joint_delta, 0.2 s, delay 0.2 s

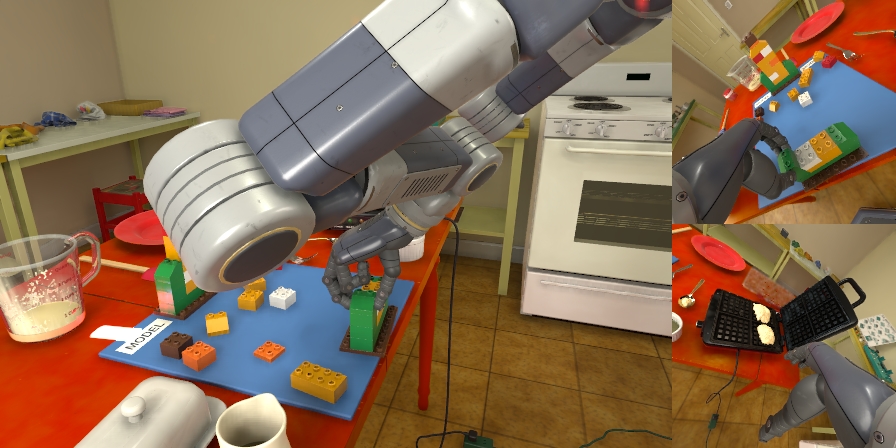R joints 15 53 61 97 -11 -113 -75, 397 -502 239, 1 0 -100, 100 -1 1, 96, tips 15 -12 123, 21 106 124, 4 106 125, -13 107 122, -28 104 102. L joints 42 52 -128 120 4 -100 115, 328 114 86, 1 0 -100, -93 -37 -1, 25, tips 14 -27 124, 23 -67 125, 7 -67 125, -10 -42 56, -22 -42 51. Torso joints 626. Base. Camera -2 584 414, 58 -73 -35, -79 -62 -2

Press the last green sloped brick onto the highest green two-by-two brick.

R499501499499499500501500t500500500 L506492492490494509495485t504469488i498515496m499515494r500500500l501501501 B500500500
